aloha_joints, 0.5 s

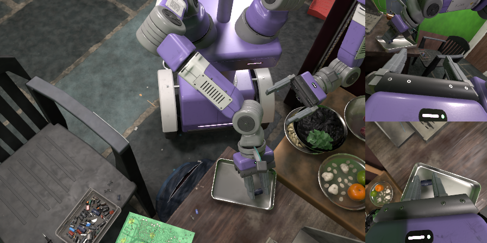R joints 6 51 35 86 94 -40 58, 650 -20 808, 63 13 -77, 21 -98 0, 31. L joints 14 26 -7 129 85 71 25, 425 80 865, 38 -92 -7, -92 -38 12, 94. Torso joints 25. Camera 890 -251 1739, -45 5 -89, 10 99 0
[0.246, 0.462, -0.120, 2.255, 1.487, 1.236, 0.433, 1.00, 0.101, 0.889, 0.615, 1.503, 1.637, -0.692, 1.013, 0.33, 0.025]

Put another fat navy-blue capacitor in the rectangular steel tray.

[0.246, 0.462, -0.120, 2.255, 1.487, 1.235, 0.433, 1.00, 0.101, 0.890, 0.615, 1.501, 1.638, -0.692, 1.012, 0.47, 0.025]
